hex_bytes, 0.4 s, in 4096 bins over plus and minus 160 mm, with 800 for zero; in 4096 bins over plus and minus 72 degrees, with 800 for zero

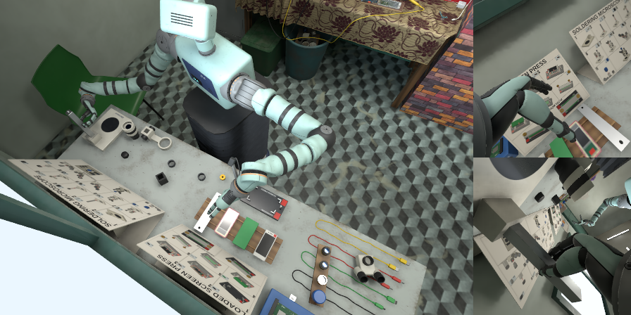R -786 1010 728, -39 -3 -92, 92 2 -39, 18, tips 13 24 107, 18 55 107, 3 55 108. L -104 880 285, -26 95 18, 65 3 76, 81, tips 13 10 103, 18 -89 104, 3 -90 105. Base. Camera 1159, -5 89 46, 100 5 0

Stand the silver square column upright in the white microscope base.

9148087F5800800800F48800800800800800800800800800800800800800800800000800800800800800800800800800800800800
